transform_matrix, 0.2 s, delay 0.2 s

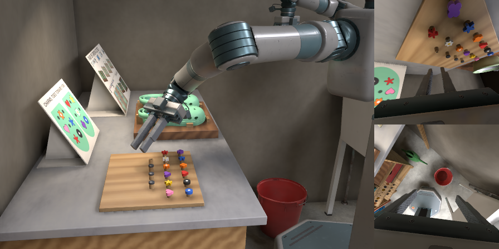R 507 -124 248, 0 0 -100, 0 -100 0, 128. L 282 799 79, -20 78 -59, -97 -25 1, 27. Base. Camera -581 1276 501, 75 -57 -34, -60 -80 0
right matrix: 1.000 0.000 -0.002 0.507 0.000 -1.000 -0.001 -0.124 -0.002 0.001 -1.000 0.248; gripper: 0.128
left matrix: 0.144 -0.968 -0.205 0.282 -0.575 -0.250 0.779 0.799 -0.805 0.005 -0.593 0.079; gripper: 0.027
base: 0.000 0.000 0.000

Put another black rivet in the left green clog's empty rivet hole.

right matrix: 1.000 0.000 -0.003 0.507 0.000 -1.000 -0.001 -0.124 -0.003 0.001 -1.000 0.248
left matrix: 0.094 -0.982 -0.167 0.237 -0.491 -0.191 0.850 0.787 -0.866 0.002 -0.499 0.063
